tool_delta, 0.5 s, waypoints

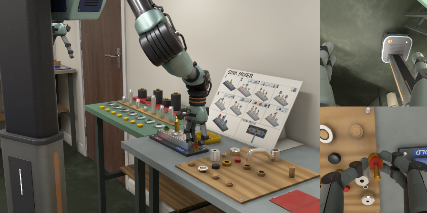R 129 472 1340, 1 100 0, -52 0 86, 15, tips 0 -15 144, 12 18 146, -12 17 146. L -474 209 1869, 0 100 0, 87 0 -50, 126, tips 0 75 145, 12 -74 147, -12 -74 147. Base. Camera 531, 0 24 97, 100 0 0

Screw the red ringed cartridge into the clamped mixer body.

R521586466500500460485t500527485i500476489m500479491 L500499500500500500500 B500500500
